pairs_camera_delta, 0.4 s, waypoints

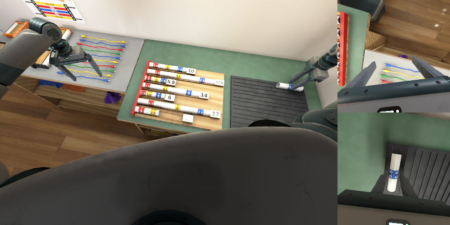R 765 -171 807, 0 38 92, -19 91 -37, 42. L -446 -198 715, 0 38 92, -98 19 -8, 128. Base. Head -12 68. Camera 1534, 0 -38 -93

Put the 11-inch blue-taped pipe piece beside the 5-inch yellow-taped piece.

R: position x=+0 y=+6 z=+15 rotation rx=+0.0 ry=+0.1 rz=+0.0 | L: position x=+0 y=+0 z=+0 | base forward=+0 left=+0 turn_left=+0.0 | head pan=+0.2 tilt=+0.0
